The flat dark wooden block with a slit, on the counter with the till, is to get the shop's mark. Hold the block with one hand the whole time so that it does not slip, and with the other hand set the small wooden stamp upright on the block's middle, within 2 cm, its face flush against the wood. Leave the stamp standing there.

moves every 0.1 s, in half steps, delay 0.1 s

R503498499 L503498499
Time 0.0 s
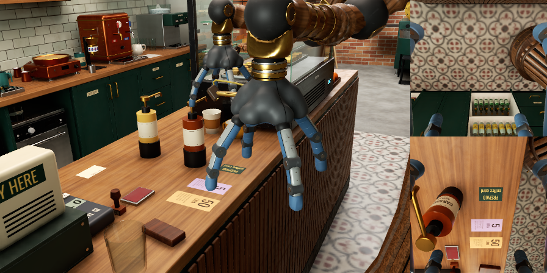C521 R512587568500600500526500403195t500390679i609500679m500609679r391500679e601541619 L525582415500600500474500597196t500610679i610500679m500390679r390500679e595519493

R503492499 L504494497
R504480497e494480499 L504480497e495480496
R504468497e494464499 L504468497e497464496
R504464500e496460500 L503466499e497460496
R504476500e494472499 L505478498e498474495
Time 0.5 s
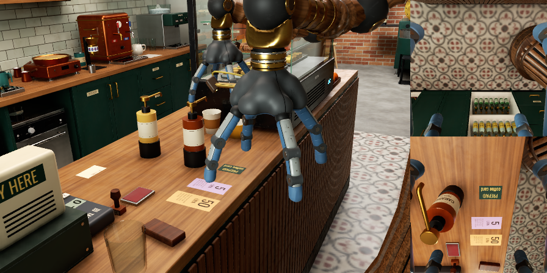C521 R512582568500600500526500403195t500390679i609500679m500609679r391500679e601537619 L525577415500600500474500597196t500610679i610500679m500390679r390500679e595515493

hold
R504498497 L503498499
hold
hold
hold
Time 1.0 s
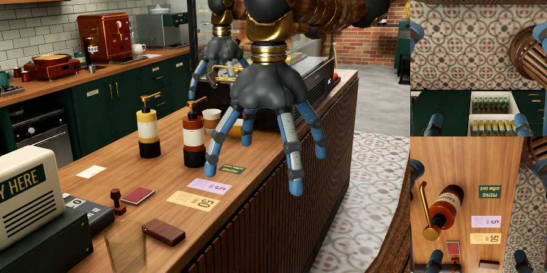C521 R512580568500600500526500403195t500390679i609500679m500609679r391500679e601534619 L525575415500600500474500597196t500610679i610500679m500390679r390500679e595513492

R506494492499502502500t500504500i496500500m500496500r504500500 L502496501499504502500t500496500i495500500m500505500r505500500
R509490482499506502500t500510500i490500500m500490500r510500500 L498496504500506504500t500490500i490500500m500510500r510500500
R511488472497508501500t500512500i488500500m500488500r512500500 L492494507498510508500t500488500i488500500m500512500r512500500
R511484463497510501500t500510500i489500500m500489500r511500500 L489492510498514510500t500490500i489500500m500511500r511500500
R511480454495512502500t500507500i489500500m500489500r511500500 L485492513497518512500t500493500i489500500m500511500r511500500
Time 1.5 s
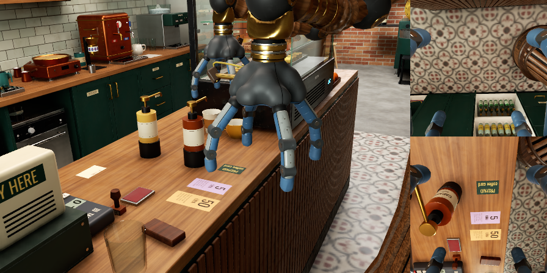C521 R513578563499600498520498402175t500403679i597500679m500597679r403500679e601535616 L523574417495600499482500598175t500597679i597500679m500403679r403500679e597514494

R510478447495516502500t500505500i489500500m500489500r511500500 L483492516496520514500t500495500i489500500m500511500r511500500
R509478444495516502500t500505500i489500500m500489500r511500500 L483490516496520514500t500495500i489500500m500511500r511500500
R506476441495516502500t500506500i489500500m500489500r511500500 L481490517498520514500t500494500i489500500m500511500r511500500
R501476443495516502500t500507500i489500500m500489500r511500500 L481490517498522514500t500493500i489500500m500511500r511500500
R498476444492516503500t500508500i489500500m500489500r511500500 L481490517497522516500t500492500i489500500m500511500r512500500
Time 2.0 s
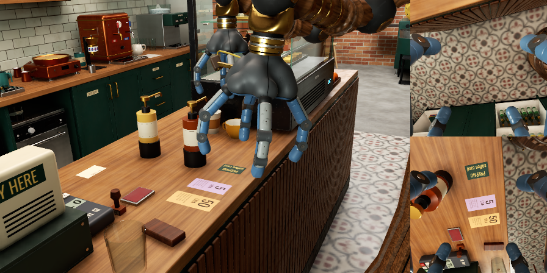C521 R514572549497600494507494400152t500411679i582500679m500582679r418500679e599536610 L517572421484599498499502600152t500589679i582500679m500417679r417500679e601517497

R493476446492516503500t500509500i489500500m500489500r511500500 L482492516497520516500t500491500i488500500m500512500r512500500
R490476447494516504500t500509500i489500500m500489500r511500500 L482490516498520514500t500491500i488500500m500512500r512500500
R484476446495516502500t500509500i488500500m500488500r512500500 L482490516496522514500t500491500i488500500m500512500r512500500
R478478448495516502500t500509500i488500500m500488500r512500500 L482492516496522514500t500491500i488500500m500512500r512500500
R475478450492516503500t500509500i488500500m500488500r512500500 L482492516497520516500t500491500i488500500m500512500r512500500e508506502
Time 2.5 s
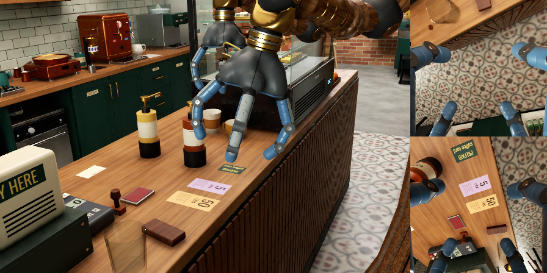C521 R510566535494599489491489401122t500424679i566500679m500566679r434500679e592535603 L511569426470596499519507598122t500576679i565500679m500435679r435500679e606520498

R471478453491516505500t500511500i487500500m500487500r513500500 L482488516497520516500t500489500i488500500m500512500r512500500
R467478458494516504500t500512500i487500500m500487500r513500500 L482490516498522514500t500488500i487500500m500512500r512500500
R463478461494516504500t500512500i487500500m500487500r513500500 L482490516498522514500t500488500i487500500m500513500r513500500
R458480462494516504500t500513500i487500500m500487500r513500500e456474486 L482490516497522516500t500488500i487500500m500513500r513500500
R457482464492516503500t500513500i487500500m500487500r513500500e458474487 L482490516497522516500t500487500i487500500m500513500r513500500
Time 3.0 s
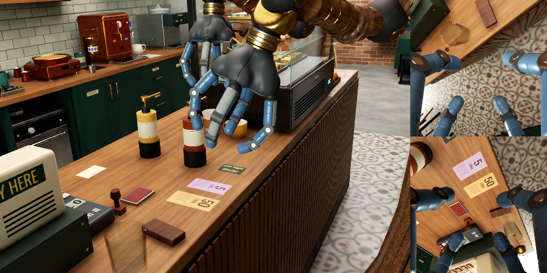C521 R498561522490598485475482405083t500443679i546500679m500546679r454500679e579529597 L503567432456590504539515591083t500557679i545500679m500454679r455500679e610524498

R455482468492516503500t500513499i487500499m500487499r513500499 L482490516498520514500t500487500i487500500m500513500r513500500
R455482470494516504500t500513499i494500499m500494499r506500499 L482490516498520514500t500487500i487500500m500513500r513500500
R455484470494516504500t500513500i495500500m500495500r505500500 L482490516495522515500t500487500i487500500m500513500r513500500
R452484471494518504500t500512500 L482492516495522515500t500487499i486500499m500514499r513500499
R453484473494518504500t500505498i488500496m500488496r512500496 L482492516498522514500t500487499i486500499m500514499r514500499
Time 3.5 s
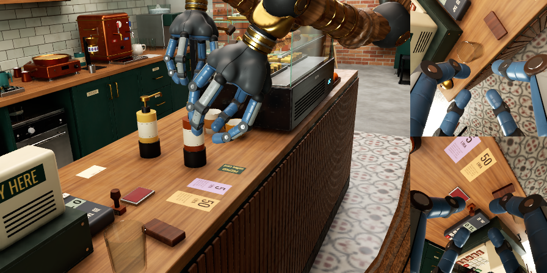C521 R484557514486597481460477411051t500464679i534500679m500534679r466500679e569522592 L497564437446584510554525581044t500537679i527500680m500473680r473500680e613526496

R450484474493516506500t500501500i498500500m500499500r501500500 L480490515498520514500t500487499i488500499m500512499r512500499
R449486476493516506500t500501500 L480490515497520516500t500489501i494500500m500506500r506500500
R449486476494516504500t500502501 L482490516497522516500t500489501i496500500m500504500r505500500
R451488477494516504500 L482490514498522514500t500494500i498500499m500502499r502500499
R450486479494516504500 L482490516498522514500t500493495i487500493m500513493r513500493e487496490
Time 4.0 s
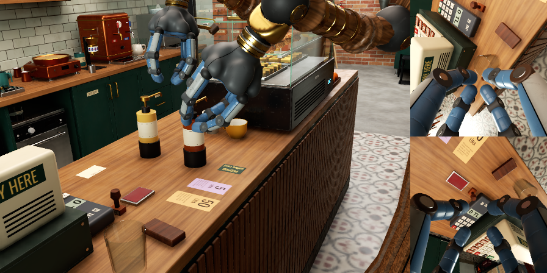C521 R471553508481596479449472419046t500467679i532500679m500533679r468500679e563517587 L491562441439577518564534569017t500520680i516500679m500484679r484500679e614528493

R450488479494518504500i501500500 L482490516497522516500t500497500i499500500m500501500r501500500
R448486480494518504500 L480490515497522516500t500495498i495500497m500505497r505500497
R449488481494516504500e469464477 L480492515498520514500t500488494i485499490m500516490r515499490
R448488480493516506500 L482490516498520514500t500480487i471499479m500529479r529499479
R448488480493516506500 L482490516498522514500t500502501i502499501m500499501r498499501
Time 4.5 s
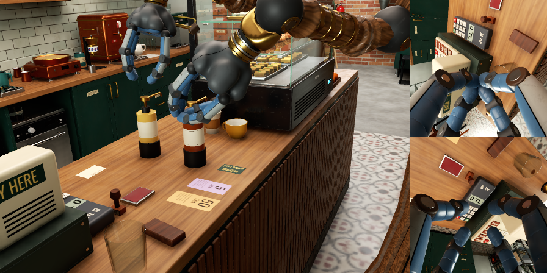C521 R454550501475594476436466431046t500467679i533500679m500533679r467500679e554508580 L484559447434569530572546553003t500512676i509501675m500490676r491501675e612528490

R449488482494516504500 L482490516497522516500t500502502i502499502m500499501r498499502
R449486482494516504500 L480490515497522516500t500502501i503500501m501498500r497500501
R449488482494516504500 L482490516496520514500i501500500m501501499
R457490484496510503500 L485490513498512508500t500494497i491500495m501510495r509500495
R466490488 L488492512t500488494i483500490m500518490r517500490
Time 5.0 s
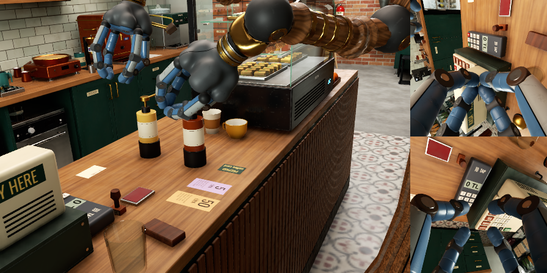C521 R439548496470592475428461442046t500467679i533500679m500533679r467500679e547498571 L477557452433562540574556538007t500514677i512501676m501488677r489501676e609527486

R475492492501502503500 L491492509t500485491i479499486m500521486r521500487
R485494495 L495492506t500492495i488499493m500512492r512500493
R494494499 L498496504t500499499i497500499m500503498r502500499
L502498501t500502501i502500501m500498501r498500501
R504498500
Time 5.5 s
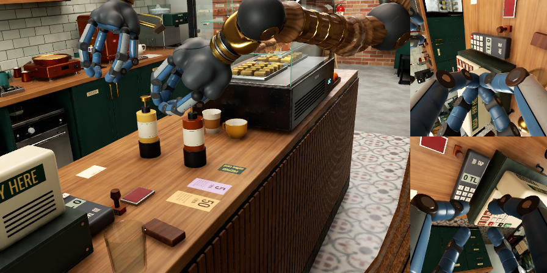C521 R434547495469592476428461443046t500467679i533500679m500533679r467500679e545494568 L475556453433562540574556538006t500514677i510501676m500489676r490501676e607526486

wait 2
Lt500495497i493500496m500507496r506500496
R505498498 L505498498t500491494i487500492m500514491r513500492
R507496499 Lt500492496i489500494m500512493r511500494
R507496499 Lt500499500i499500500m500502499r501500500
L504496500t500501501i502500501m500499501r498500502
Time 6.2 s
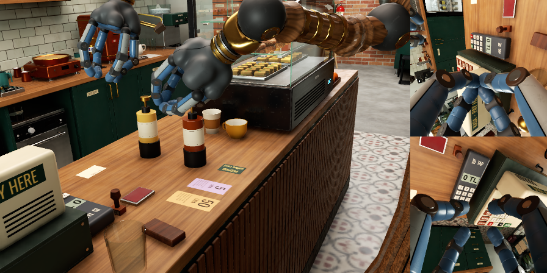C521 R434547495469592476428461443046t500467679i533500679m500533679r467500679e545494568 L476556453433562540574556538005t500513677i510501676m500489676r491501675e608526486

hold
hold
R504500500 L503500499r500500499
R504506500e494494495 L503506499t500496497i494500496m500506496r506500496e489498499
R504514500e494504495 L504514500t500492495i488499493m499513493r512500493e489508499
R504522500e494514490 L504524500t500493496i490499495m499511494r510500495e490520498
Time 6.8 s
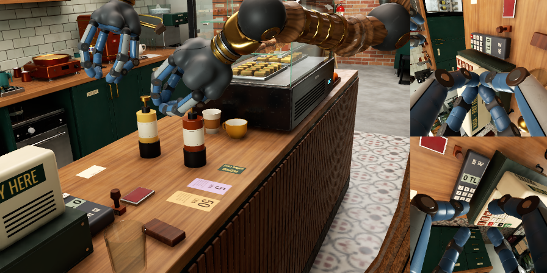C521 R435548495469592476428461443046t500467679i533500679m500533679r467500679e545496569 L476557453433562540574556538006t500514677i511501676m500488677r490501676e607527487

R504530500e494524490 L504532497t500500501i500499501m499501500r499500501e491528496
R503538499e495530491 L503540499t500501501m500499500e491534496
R503546499e496534489 L503546499e494538495
R504548500e496536489 L503550499t500501501i504500502m500497502r496500502e494538495
R504546500e498534490 L504546500t500500501i504500502e494538495
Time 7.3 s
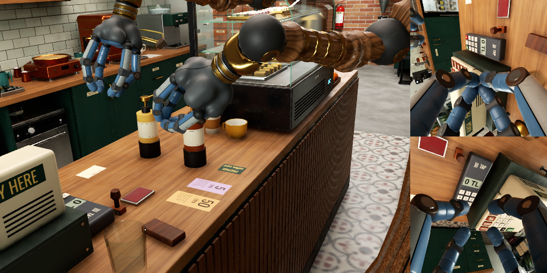C521 R434559495469592476428461443046t500467679i533500679m500533679r467500679e545506568 L476568453433562540574556538009t500515678i511501677m500487677r489501677e607538487

R504540500e496532489 L504540500e493536497
R504536500e496530489 L504538500i501499501r499499501e491536496
R504538500e495530491 L503538499m500501500e491536496
R503536499e495530491 L503538499e491536496
R503538499e495532491 L503538499e490536498
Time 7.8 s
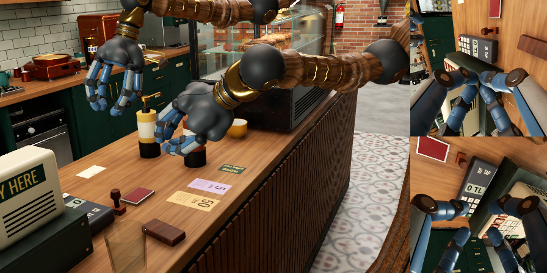C521 R435570495469592476428461443046t500467679i533500679m500533679r467500679e545516568 L476579453433562540574556538011t500515679i515500679m500485679r485500679e608547486

R504540500e496534489 L503540499e490536498
R504542500e496534489 L504542500e493538497
R505538498e495532491 L504540500e493538497
R504540500e495532491 L503540499e491538496
R503540499e495532491 L503542499e491536496
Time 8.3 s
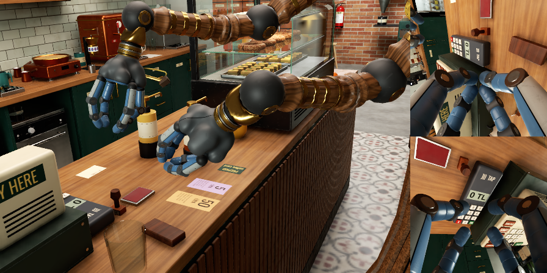C521 R435582495469592476428461443046t500467679i533500679m500533679r467500679e545530568 L476592453433562540574556538010t500515679i515500679m500485679r485500679e608561487

R503538499e495532491 L503540499e491536496
R503538499e495532491 L503538499e493536497
R504540500e495534491 L503540499e493536497
R504540500e498534490 L504540500e493538497
R504538500e495534491 L504538500e493538497
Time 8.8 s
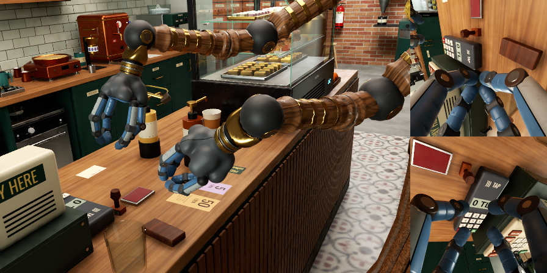C521 R435594495469592476428461443046t500467679i533500679m500533679r467500679e545541568 L476603453433562540574556538010t500515679i515500679m500485679r485500679e608573487

R504538500e495534491 L503540499e493538497
R503542499e495534491 L502542501e493538497
R503544499e496534489 L502542501e493538497
R504540500e495534491 L503540499e493538497
R504538500e497534492 L504540497e493538497
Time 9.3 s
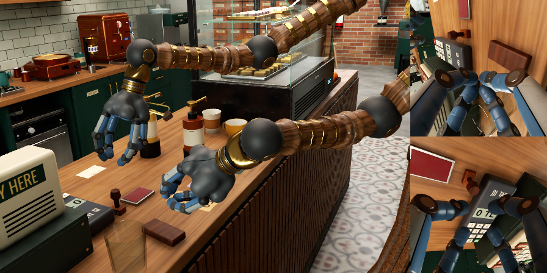C521 R435606495469592476428461443046t500467679i533500679m500533679r467500679e545553568 L476615453433562540574556538010t500515679i515500679m500485679r485500679e607584487

R504534500e495532491 L503536499e493536497
R503528499e494530493 L503528499e490534498
R503518499e494520493 L503520499e489524499
R504510502e495508491 L504512500e492512498
R504502502
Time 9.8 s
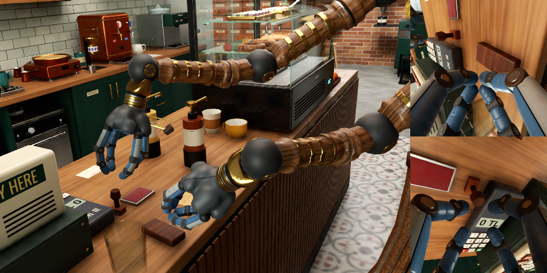C521 R435614495469592476428461443046t500467679i533500679m500533679r467500679e544561569 L476623453432562540574556538010t500515679i515500679m500485679r485500679e607593487

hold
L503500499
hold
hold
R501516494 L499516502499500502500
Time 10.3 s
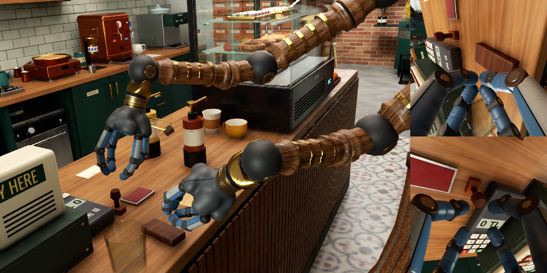C521 R435614495469592476428461443046t500467679i533500679m500533679r467500679e545561568 L476624453433562540574556538010t500515679i515500679m500485679r485500679e607593487

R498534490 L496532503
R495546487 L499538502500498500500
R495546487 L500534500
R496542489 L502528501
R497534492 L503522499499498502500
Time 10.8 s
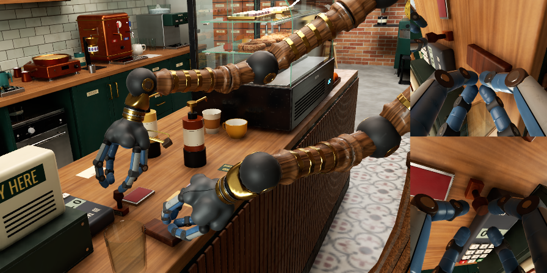C521 R433624493470592476428461442046t500467679i533500679m500533679r467500679e545561564 L475631454432562540573556538010t500515679i515500679m500485679r485500679e609594486

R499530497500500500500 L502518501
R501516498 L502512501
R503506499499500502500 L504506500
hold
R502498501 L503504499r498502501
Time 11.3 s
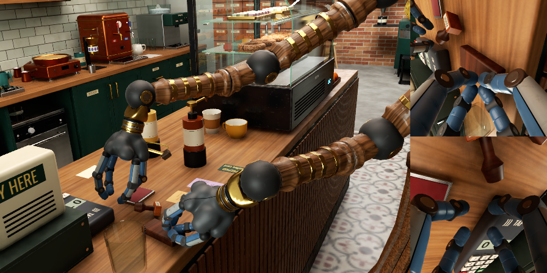C521 R432631491470592475428461443046t500467679i533500679m500533679r467500679e545560561 L475635454431561539573557539008t500513678i515500679m500485679r487498678e610595485

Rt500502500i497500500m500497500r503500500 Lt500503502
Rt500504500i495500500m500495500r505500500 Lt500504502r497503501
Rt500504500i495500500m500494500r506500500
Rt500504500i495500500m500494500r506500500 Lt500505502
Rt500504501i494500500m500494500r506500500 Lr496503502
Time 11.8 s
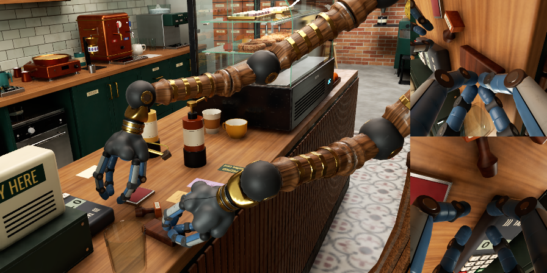C521 R432631491469592475428461443039t500471679i529500679m500529679r471500679e545560561 L475635454431561539573557539008t500513678i515500679m500485679r487499678e610595485

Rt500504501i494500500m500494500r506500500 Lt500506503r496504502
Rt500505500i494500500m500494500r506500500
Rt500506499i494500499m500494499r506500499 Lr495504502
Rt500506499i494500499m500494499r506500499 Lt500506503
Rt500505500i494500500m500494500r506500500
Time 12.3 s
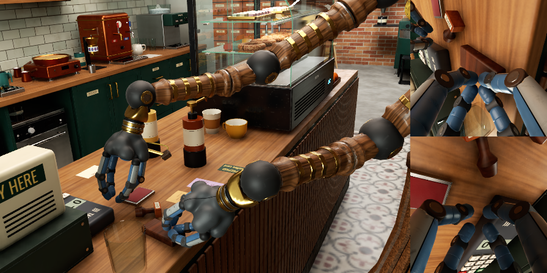C521 R432631491469592475428461443022t500478679i520500679m500520679r480500679e545560561 L475635454431561539573557539009t500513678i515500679m500485679r487500678e610595485

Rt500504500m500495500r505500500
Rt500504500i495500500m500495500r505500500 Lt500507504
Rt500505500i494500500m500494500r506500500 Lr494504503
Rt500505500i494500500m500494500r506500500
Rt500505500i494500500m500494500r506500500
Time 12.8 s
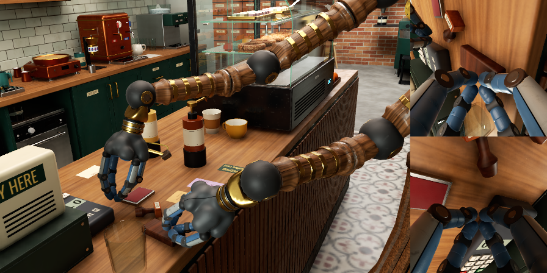C521 R432631491469592475428461443009t500485679i514500679m500514679r487500679e545560561 L475635454431561539572557539009t500514678i515500679m500485679r486500678e610595485

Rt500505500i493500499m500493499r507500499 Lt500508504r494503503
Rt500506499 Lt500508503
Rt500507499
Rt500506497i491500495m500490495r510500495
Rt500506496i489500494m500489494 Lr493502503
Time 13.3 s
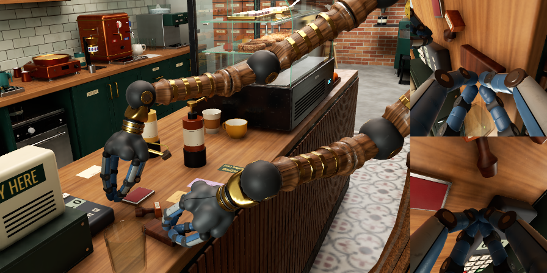C521 R432631491469592475428461443004t500488681i512500681m500512682r489500682e545560561 L475635454431561539572557539009t500514679i515500679m500485679r486501678e610595485

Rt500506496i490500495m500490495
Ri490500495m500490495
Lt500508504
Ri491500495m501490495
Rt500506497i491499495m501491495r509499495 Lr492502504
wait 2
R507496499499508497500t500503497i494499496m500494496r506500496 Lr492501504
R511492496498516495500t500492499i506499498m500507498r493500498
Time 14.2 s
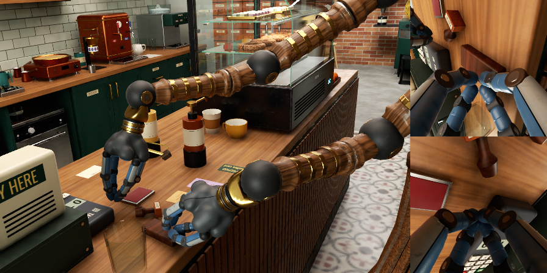C521 R432631492469592476428461443003t500488680i511499681m500511681r489499681e545560561 L475635454431561539572557539010t500515679i515500679m500485679r486501679e610595485

R514490493496524494500t500481499i520499498m500524501r479500499
R517490492495532491500t500480500i527500501m500528501r472500501
R520490492495536491500t500484500i520500500m500519500r480500500 Lr492501504
R522490491495536491500m500508498 Lt500508504
R521492492496534489500
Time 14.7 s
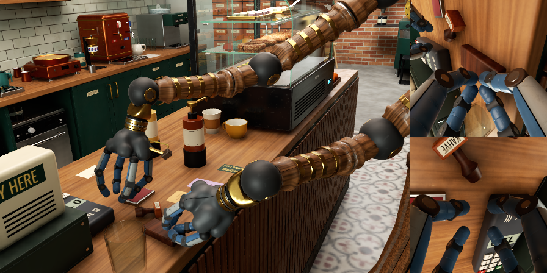C521 R436628490470593481411465470049t500466679i534499679m500535680r465499680e546562559 L475635454431561539572557539010t500515679i515500679m500485679r486500679e610595485

R520492492494534488500i500501499r500500499
R520494492494536488500i499501500m500499500r501501500 Lr492502503
R520496492496536489500m500499500
R520496490495534491500e497488483
R522498491495534491500e498490486
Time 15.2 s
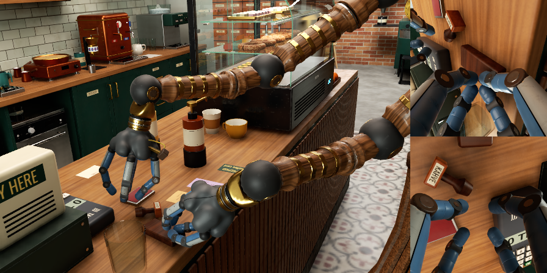C521 R441627487474595485403474503049t500465679i534500679m500534679r466500679e547562556 L475635454431561539572557539010t500515679i515500679m500485679r485500679e610595485

R520498494496534489500
R520500492496534489500
R520502492495536491500
R520504492495536491500
R519504493495534491500
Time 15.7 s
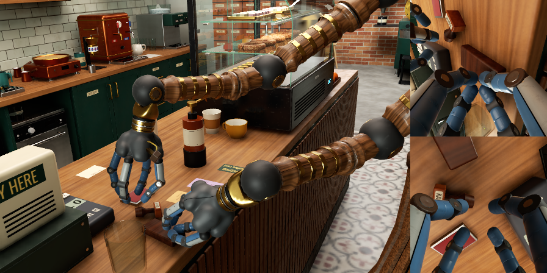C521 R446628485478597489408484537049t500465679i534500679m500534679r466500679e548562552 L475635454431561539572557539010t500515679i515500679m500485679r485500679e610595485

R516504494495530491500
R516504494497524492500 Lr493503503
R512502497498518495500
R507500499
R503500499498502499500
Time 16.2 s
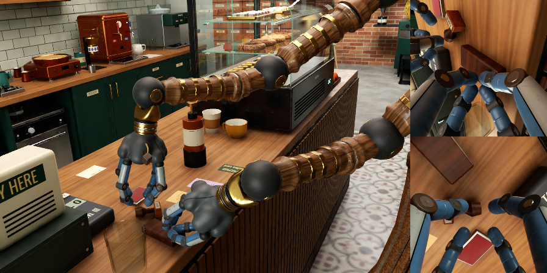C521 R449629484482598490417490555049t500465679i534500679m500534679r466500679e549562550 L475635454431561539572557539010t500515679i515500679m500485679r485500679e610595485

Lt500508503
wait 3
Lr493503503
R501496503
hold
R502498501
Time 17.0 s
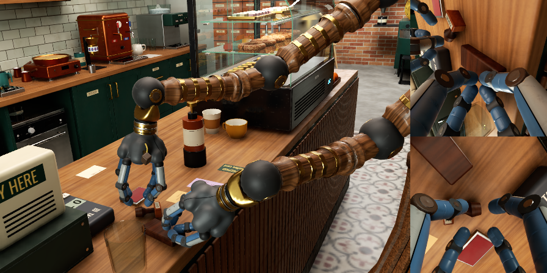C521 R449629484482598489417491555049t500465679i534500679m500534679r466500679e549562550 L475635454431561539572557539010t500515679i515500679m500485679r485500679e610595485

Lt500507504
Lt500507504
R504504500 Lt500506503
R504514502
R504526502502500501500
R504532502
R504530500
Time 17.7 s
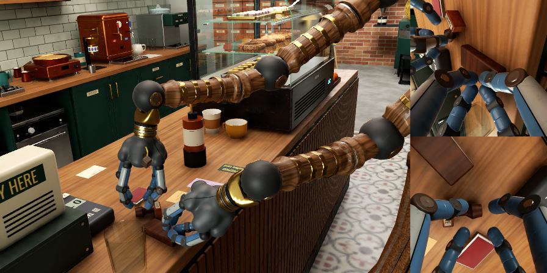C521 R449633484482598490417490555049t500465679i534500679m500534679r466500679e550563549 L475635454431561539572557539010t500515679i515500679m500485679r485500679e610595485

R504524500
R504520502 Lr493504503
R504514502
R504508502
Lt500506503
